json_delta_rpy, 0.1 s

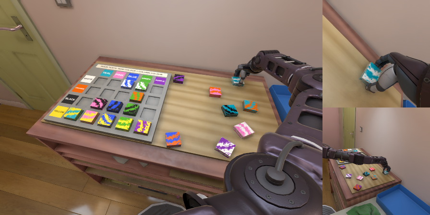R 408 -682 909, 0 0 -100, 79 -61 0, 48, tips 13 8 105, 20 68 106, 5 68 106, -8 34 55, -18 32 50. Base. Head -31 50. Camera 116 -44 1374, 56 -33 -76, -52 -86 0

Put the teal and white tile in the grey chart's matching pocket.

{"arm": {"grip": 0.40, "thumb": {"thumb_x": 1.0, "thumb_y": 7.7, "thumb_z": -1.9}, "index": {"index_x": -0.1, "index_y": -3.9, "index_z": -0.9}, "middle": {"middle_x": 0.0, "middle_y": -3.0, "middle_z": -0.8}, "ring": {"ring_x": 0.0, "ring_y": -0.2, "ring_z": -2.3}, "little": {"little_x": 0.0, "little_y": -1.0, "little_z": -1.0}}}
